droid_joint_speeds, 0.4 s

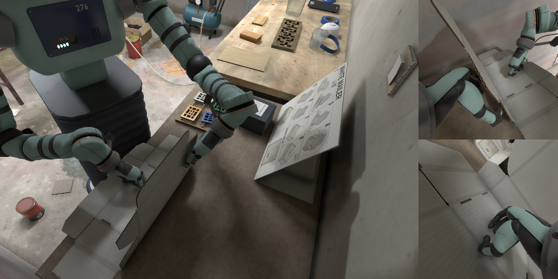R joints 12 15 -32 110 38 -84 32, 400 -63 -4, 1 1 -100, 85 53 1, 9, tips 12 23 86, 15 54 87, 5 37 61. L joints 49 19 -15 68 111 -118 12, 493 88 122, -44 -12 -89, -39 92 6, 40, tips 12 -3 98, 12 -76 99, 5 -37 63. Torso joints 325. Base. Camera 819 -175 665, -47 47 -75, 66 75 6

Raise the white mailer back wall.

[0.00, 0.00, 0.00, 0.01, 0.00, -0.01, 0.00, 0.79, 0.000, 0.000, 0.000, 0.000, 0.000, 0.000, 0.000, 0.000, 0.000, -0.31, 0.01, -0.06, 0.87, -0.48, 0.09, 0.18, 0.50, 0.000, 0.000, 0.000, 0.000, 0.000, 0.000, 0.000, 0.000, 0.000, -0.002, 0.000, 0.000, 0.000]
